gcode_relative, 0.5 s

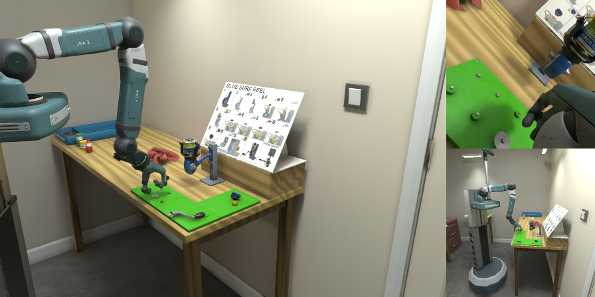R 391 237 841, 0 0 -100, 83 55 0, 21, tips 17 22 107, 17 72 107, 6 44 74. Base. Camera 419 -990 1391, 17 94 -30, 98 -18 0

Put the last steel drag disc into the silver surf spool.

G91 G1 X-0.9 Y5.2 Z-12.1 A0.1 B0.1 C0.6 S21.2
